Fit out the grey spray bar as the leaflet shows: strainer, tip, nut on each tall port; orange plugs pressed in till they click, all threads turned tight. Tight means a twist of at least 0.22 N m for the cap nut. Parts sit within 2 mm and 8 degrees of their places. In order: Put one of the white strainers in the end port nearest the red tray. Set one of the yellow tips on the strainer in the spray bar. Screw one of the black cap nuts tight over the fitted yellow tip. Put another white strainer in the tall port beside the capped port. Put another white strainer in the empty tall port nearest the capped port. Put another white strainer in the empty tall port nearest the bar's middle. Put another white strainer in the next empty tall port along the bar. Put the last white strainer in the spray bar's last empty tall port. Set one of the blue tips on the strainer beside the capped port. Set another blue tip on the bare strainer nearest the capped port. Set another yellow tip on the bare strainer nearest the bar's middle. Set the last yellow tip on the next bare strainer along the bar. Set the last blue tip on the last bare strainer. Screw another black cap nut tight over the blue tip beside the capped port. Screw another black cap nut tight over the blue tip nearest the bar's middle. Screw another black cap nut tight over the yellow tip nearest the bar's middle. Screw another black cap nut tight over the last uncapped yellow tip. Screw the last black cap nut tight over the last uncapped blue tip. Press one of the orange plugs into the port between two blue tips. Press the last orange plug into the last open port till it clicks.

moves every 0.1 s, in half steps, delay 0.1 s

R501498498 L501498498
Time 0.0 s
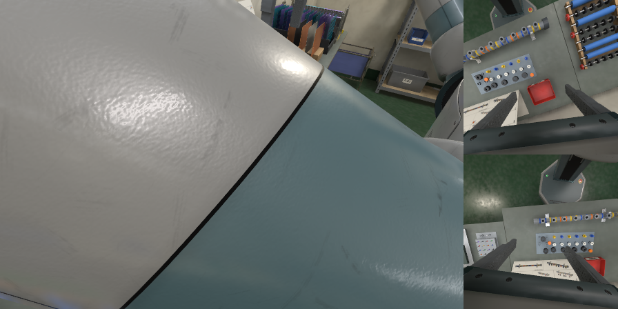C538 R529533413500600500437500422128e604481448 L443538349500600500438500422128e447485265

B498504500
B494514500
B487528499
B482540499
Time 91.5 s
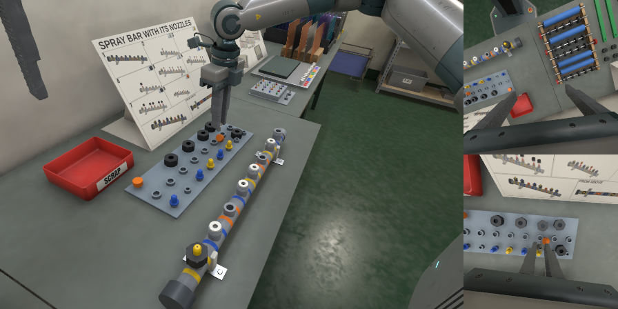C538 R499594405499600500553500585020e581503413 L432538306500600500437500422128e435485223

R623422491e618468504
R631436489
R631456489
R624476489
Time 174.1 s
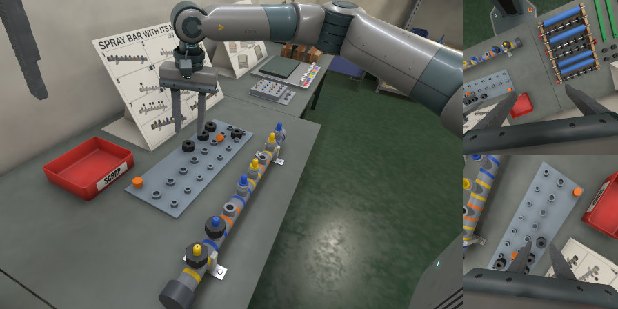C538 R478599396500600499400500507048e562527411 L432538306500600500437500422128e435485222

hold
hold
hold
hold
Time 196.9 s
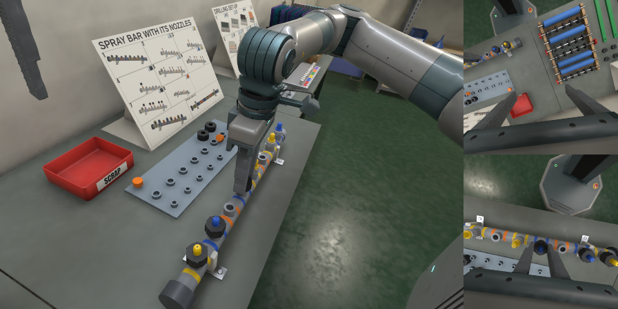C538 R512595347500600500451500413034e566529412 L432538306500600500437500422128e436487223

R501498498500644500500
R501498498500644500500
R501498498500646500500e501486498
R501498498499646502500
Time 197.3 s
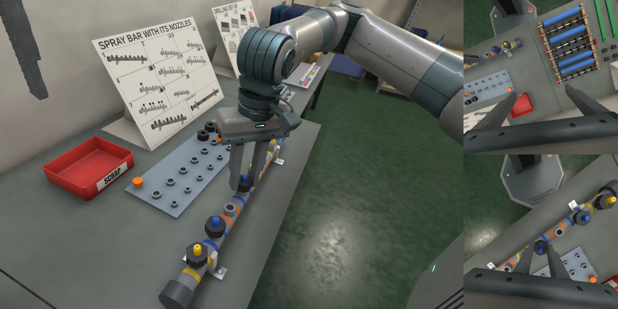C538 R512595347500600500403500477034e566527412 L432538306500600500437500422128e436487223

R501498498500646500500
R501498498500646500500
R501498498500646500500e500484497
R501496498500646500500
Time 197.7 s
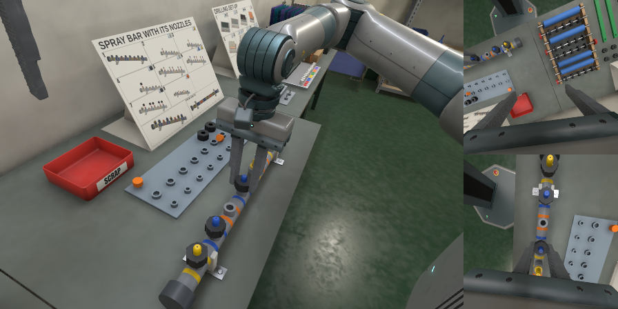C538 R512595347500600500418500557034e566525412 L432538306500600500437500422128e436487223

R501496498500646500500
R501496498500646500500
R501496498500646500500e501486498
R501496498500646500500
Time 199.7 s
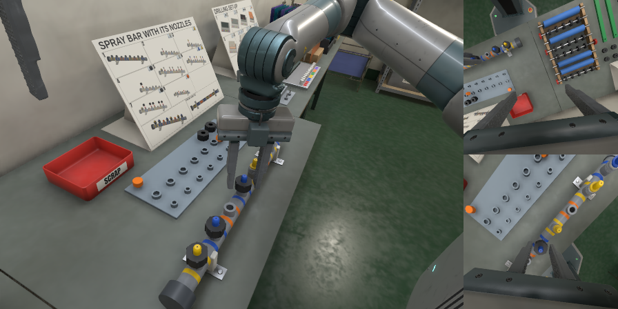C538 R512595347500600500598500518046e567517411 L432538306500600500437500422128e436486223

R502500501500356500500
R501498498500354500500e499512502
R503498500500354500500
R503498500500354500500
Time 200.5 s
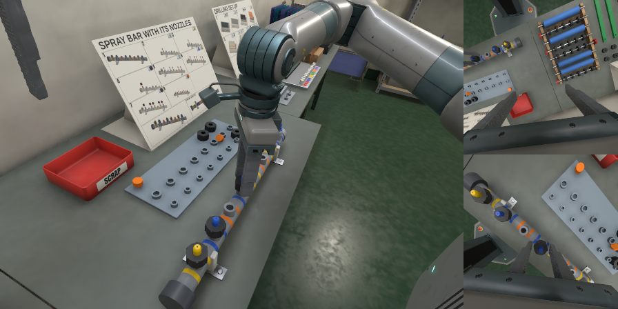C538 R512595347500600500475500597046e566522412 L432538306500600500437500422128e436486223

R501498498502354501500
R501498498502354501500
R503498500500354500500
R503498500500354500500e500518503
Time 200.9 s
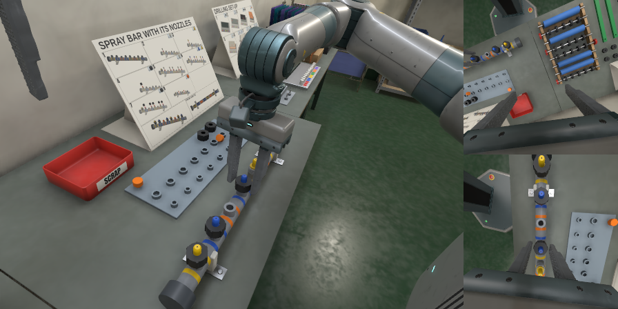C538 R512595347500600500411500546046e566525412 L432538306500600500437500422128e436487223

R502498501500354500500
R500498500500354500500e499514502
R501500498500354500500
R501498498500354500500e499512502
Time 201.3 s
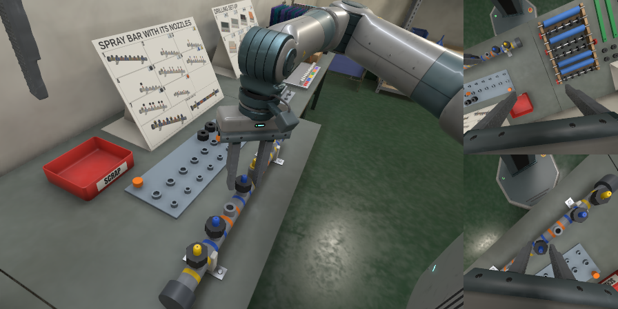C538 R512595347500600500410500456046e566528412 L432538306500600500437500422128e436486223

R503498500502352501500
R503498500502352501500
R503500500502354501500e498510499
R501500498500358500500
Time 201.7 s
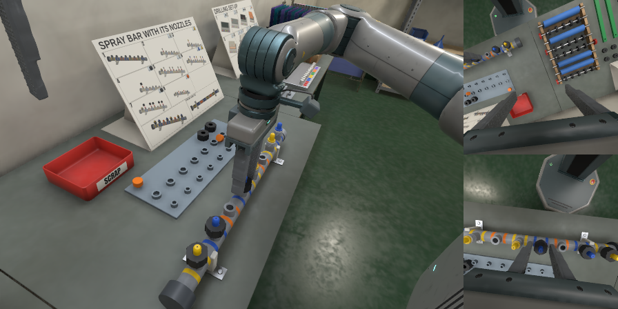C538 R512595347500600500463500407046e566529413 L432538306500600500437500422128e436486223

R501498498500376500500
R501498498500400500500
R503500500502434501500
R503504500502460501500
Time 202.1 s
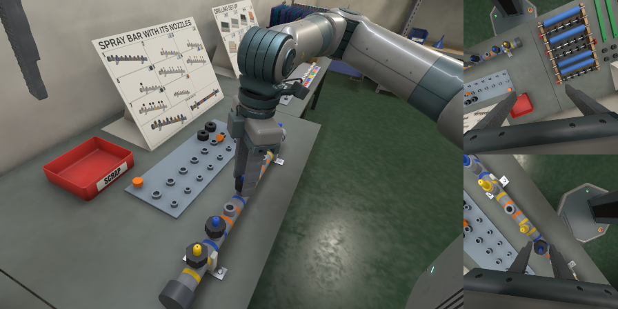C538 R512595347500600499535499406046e566531413 L432538306500600500437500422128e436487223

hold
R501502498500492500500
hold
R501500498500500500460
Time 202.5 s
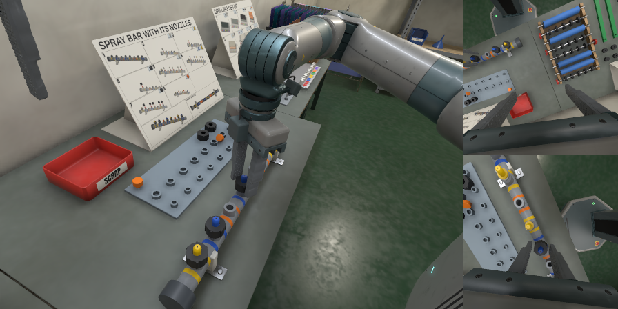C538 R512596347500600500551500414046e566532413 L432538306500600500437500422128e436487223

R501500498500500500460
R503498500500500500464
hold
hold
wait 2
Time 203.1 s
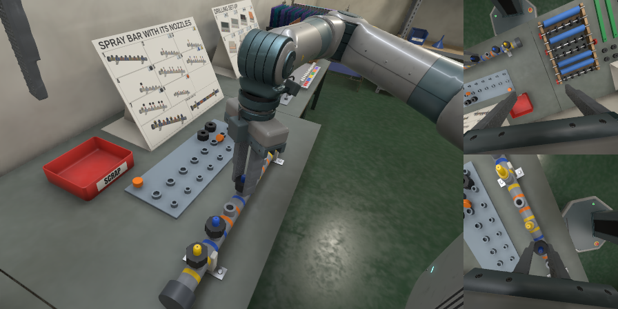C538 R512596347500600500551500414034e566532413 L432538306500600500437500422128e436487223

R503498500500546500500e502496501
R501498498500592500500
R501498498500628500500e500488500
R501498498500640500500
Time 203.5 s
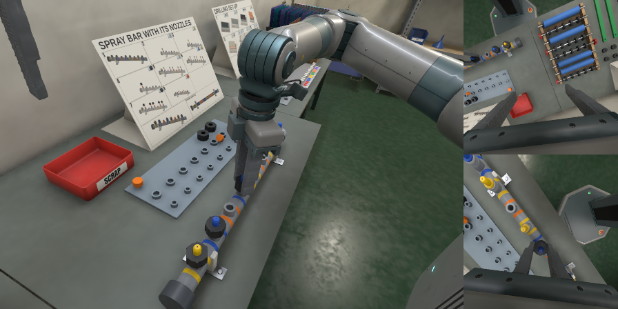C538 R512596347500600500524500403034e566531413 L432538306500600500437500422128e436486223

R501498498500644500500
R503498500500646500500e500486497
R501498498498646499500
R501498498498646499500
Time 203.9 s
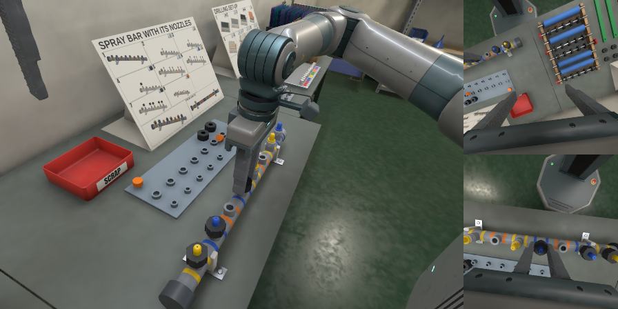C538 R512596347500600500445500416034e566530412 L432538306500600500437500422128e436487223

R501498498500646500500
R501498498500646500500e500488500
R501498498500646500500
R501498498500646500500
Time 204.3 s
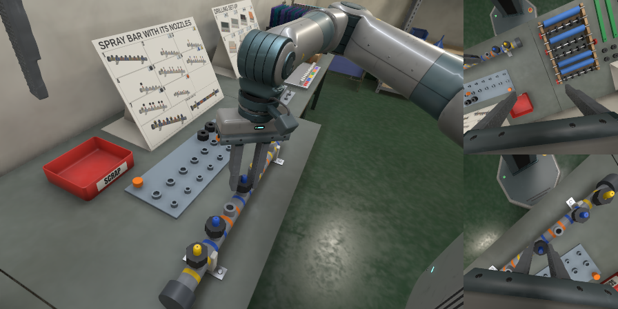C538 R512596347500600500401500484034e566528412 L432538306500600500437500422128e436487223

R501498498499646502500
R501496498499646502500e504490501
R501496498499646502500
R501496498499644502500e504486501
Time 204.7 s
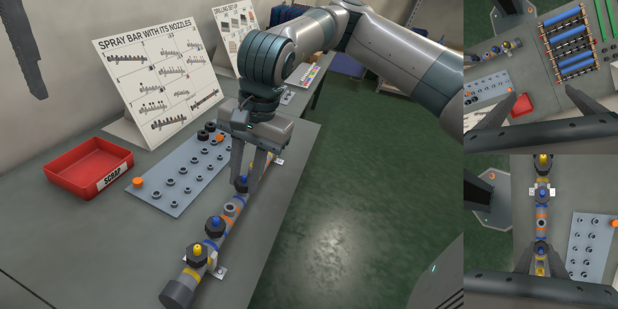C538 R512596347500600500422500562034e566526412 L432538306500600500437500422128e436487223

R501496498499632502500
R501496498500614500500
R501496498500592500500e500488497
R501496498499572502500
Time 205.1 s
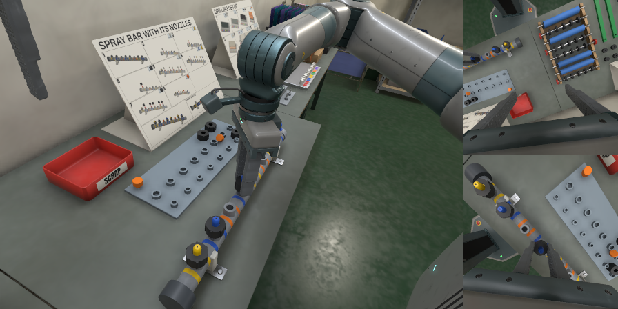C538 R512596347500600500482500598034e566524412 L432538306500600500437500422128e436486223

R501496498499556502500
R501496498500544500500
R501496498500530500500
hold
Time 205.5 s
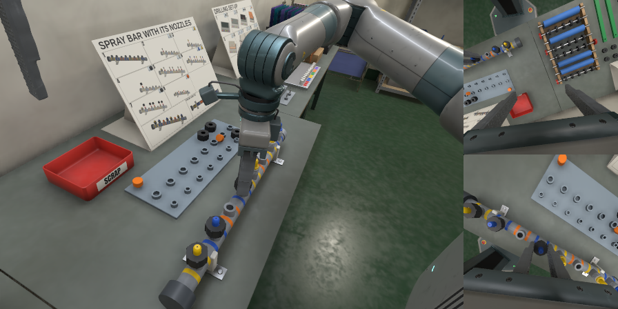C538 R512596347500600500510500600034e566523412 L432538306500600500437500422128e436487223

hold
hold
hold
R501496498500506500511
hold
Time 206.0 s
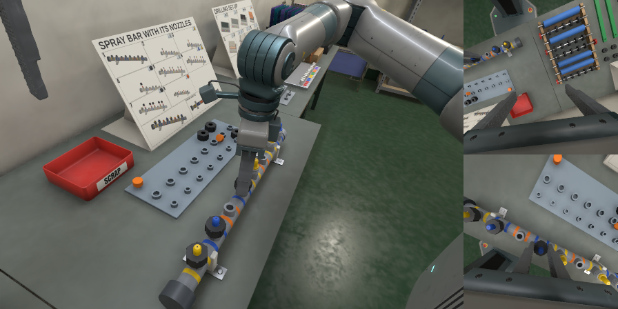C538 R512596347500600500513500599034e566522412 L432538306500600500437500422128e436487223

R503496500500506500500
hold
R503492500500500500500
R501480498500496500500
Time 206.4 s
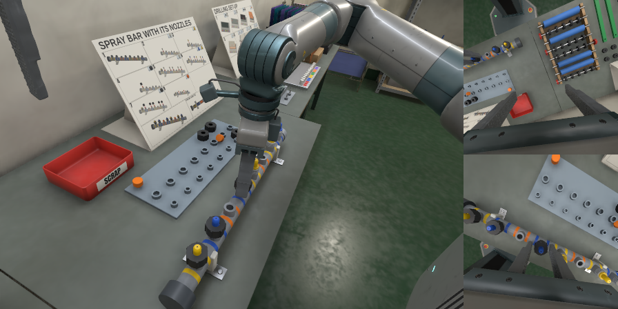C538 R512596347500600500516500599045e566522412 L432538306500600500437500422128e436487223

R501462498500490500500
R502444501500486500500
R497430513500480500500
R489422534500476500500
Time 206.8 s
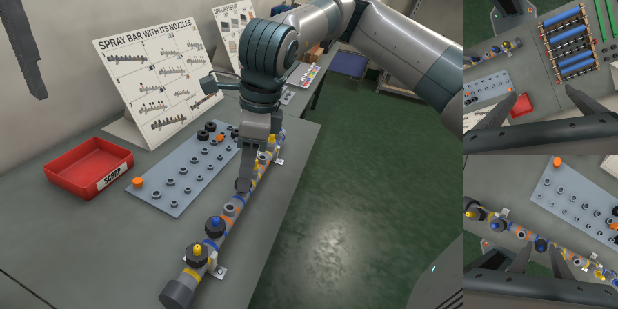C538 R512591347500600500511500599045e567519411 L432538306500600500437500422128e436487223

R478424561500470500503
R465436589500466500500e536484509
R458456608500464500500
R453474620500464500500
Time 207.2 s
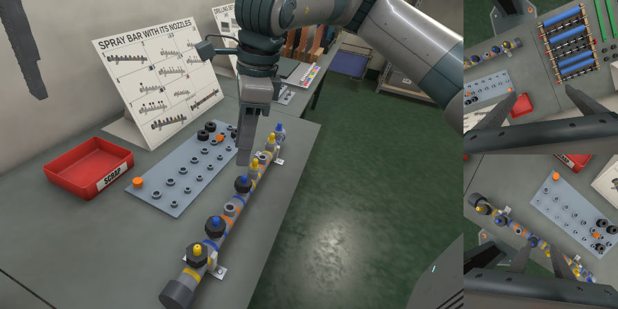C538 R509579355500600500496500600048e572515412 L432538306500600500437500422128e436487223

R454494623502464501500
R453510625502462501500
R454526623502462501500
R453538620502462501500
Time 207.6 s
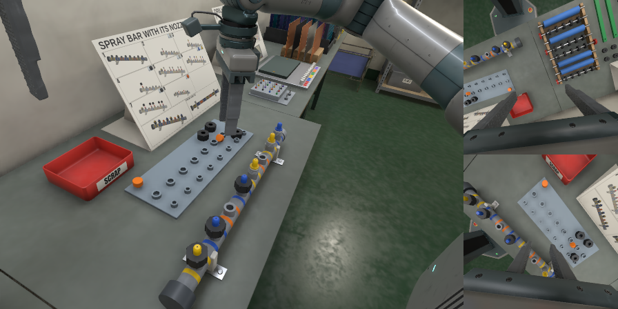C538 R501577375500600499475501597048e576518414 L432538306500600500437500422128e436486223

R455548619503464500500e489532502
R455558614504464501500
R459564607503464502500
R463570595503466502500
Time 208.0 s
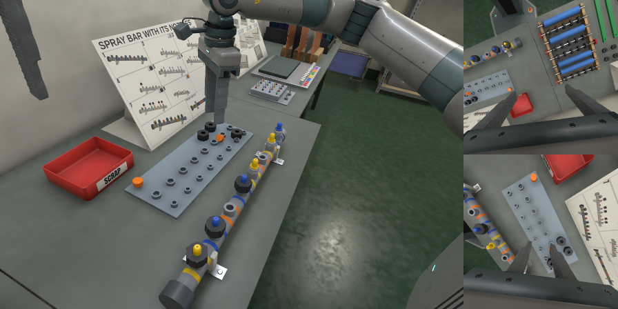C538 R493584395501600499455501589048e575523415 L432538306500600500437500422128e436487223

R471570578503470502500
R478568559503474502500
R484560538502480501500
R491550521502484501500
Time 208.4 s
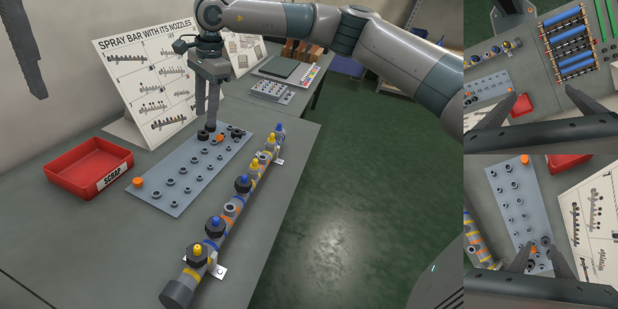C538 R487595409500600499440501580048e573530415 L432538306500600500437500422128e436486223

R496534509502490501500
hold
hold
hold
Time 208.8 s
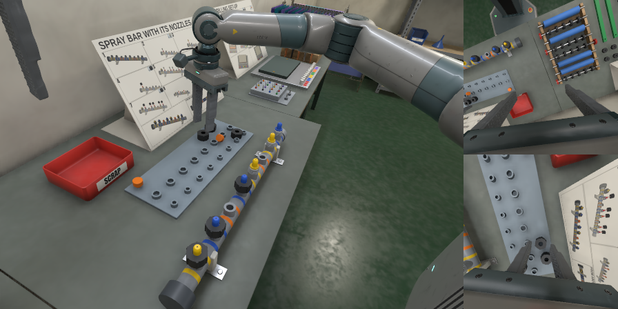C538 R486602412500600499434500575048e572534415 L432538306500600500437500422128e436486223

hold
R501506498500502500500e494498498 Le495494504
R501516498500504500500
R501522498500506500500
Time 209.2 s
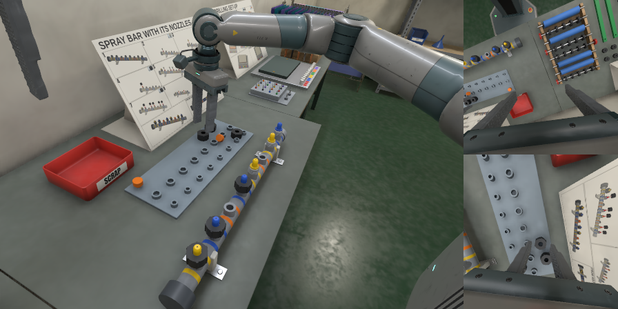C538 R486603412500600500434500575048e572534415 L432538306500600500437500422128e436486223

R502526497
R503522500
R503518500
R503514500
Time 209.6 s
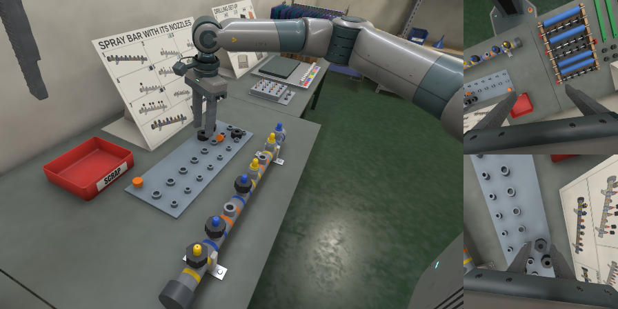C538 R486607412500600500436500577048e572535415 L432538306500600500437500422128e436485222

R501514498
R501512498
R501508498
R501504498
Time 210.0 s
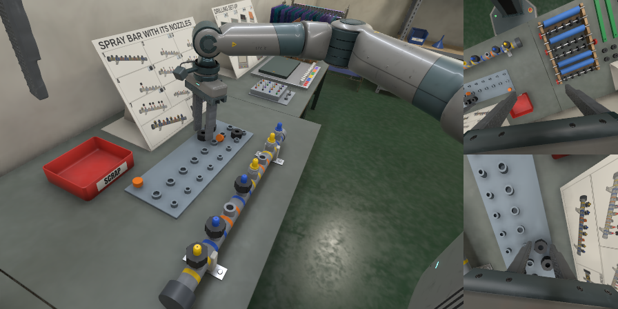C538 R486610412500600500436500577048e572536415 L432538306500600500437500422128e436485222

hold
R501500498500502500460
R501498498500502500460
R501498498500500500466
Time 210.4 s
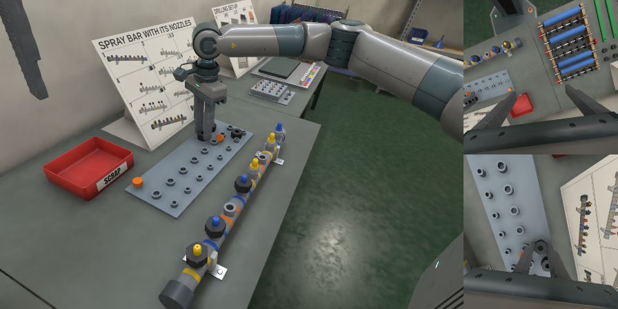C538 R486610412500600500436500577034e572537415 L432538306500600500437500422128e436485222

hold
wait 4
R501484498500486500500
R501470498500470500500
R501448498502456501500
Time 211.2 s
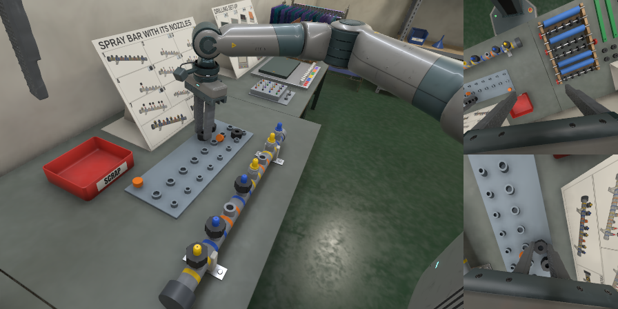C538 R486609412500600500433500575034e572536415 L432538306500600500437500422128e436485222

R505432494502452501500
R515416481500450500500
R526404462501450498500
R539402439501450498500
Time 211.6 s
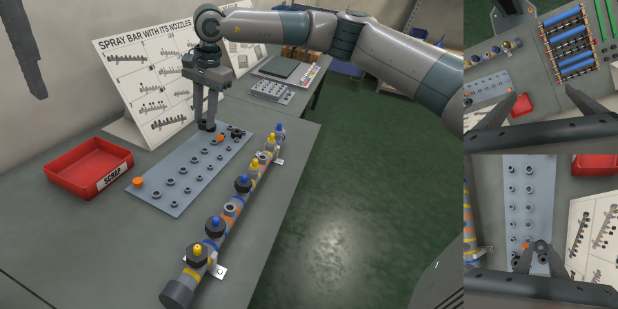C538 R487598410499600500416499554034e573532415 L432538306500600500437500422128e436485222

R549402422500450500500
R558408411498450499500
R564414403498450499500e530456503
R566420397500450497500
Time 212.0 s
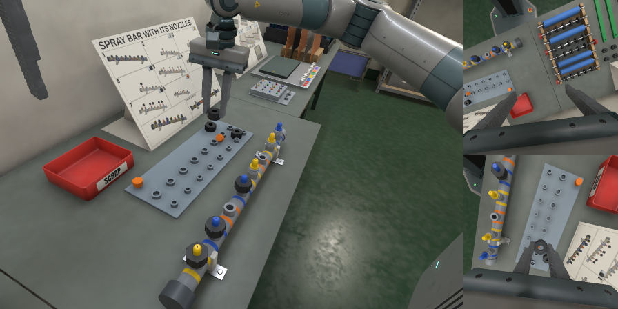C538 R496581396499600501403499524034e579522416 L432538306500600500437500422128e436485222

R570426395500450497500
R572438389498450496500
R573450387497448498500
R572474389497448498500e507480498
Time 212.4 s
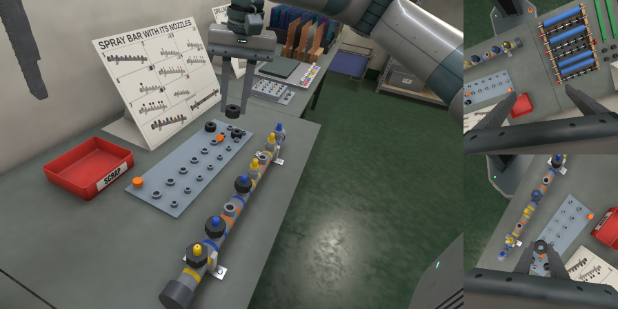C538 R506571381499600501400499499034e582517416 L432538306500600500437500422128e435485223

R568494398498450499500e501492498
R556518414500450497500e494506501
R544532433498450499500e492518501
R528538456498450499500
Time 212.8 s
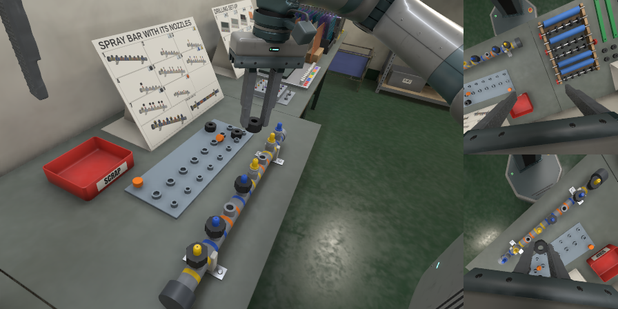C538 R516570365499600501404500470034e583515416 L432538306500600500437500422128e435485223

R518536473498448499500
R508524486498430499500
R505512494498410499500
R502502497500394500500
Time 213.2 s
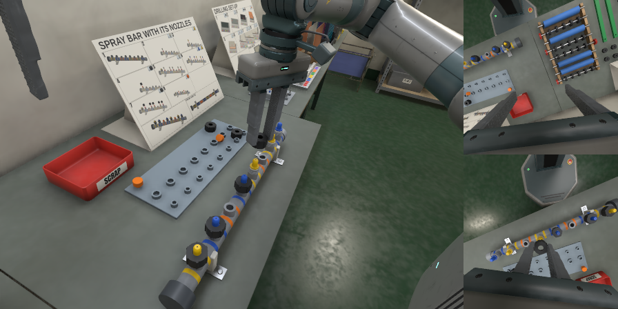C538 R519576361500600500425500434034e582520417 L432538306500600500437500422128e435485223

R501498498500388500500e496516502
R501500498502386501500
R501498498502386501500
R501498498502388501500
